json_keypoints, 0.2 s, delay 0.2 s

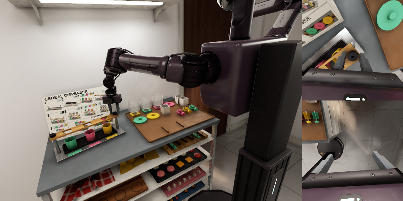R 361 -469 1210, 0 0 -100, 7 -100 0, 110. L 574 426 939, 0 0 -100, -55 -83 0, 37. Base. Camera -354 597 1355, 84 -40 -36, -46 -89 -8
{"right": {"points": [361.2, -468.7, 1330.0, 356.9, -403.8, 1210.1, 365.7, -533.5, 1210.0]}, "left": {"points": [574.1, 426.6, 1059.1, 558.5, 402.6, 939.2, 589.6, 449.8, 939.0]}, "base": [0.0, 0.0, 0.000]}

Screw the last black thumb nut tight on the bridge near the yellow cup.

{"right": {"points": [361.0, -469.0, 1330.0, 356.8, -404.0, 1210.0, 365.6, -533.7, 1210.0]}, "left": {"points": [574.4, 426.5, 1059.8, 582.2, 398.8, 939.9, 566.8, 453.3, 939.7]}}
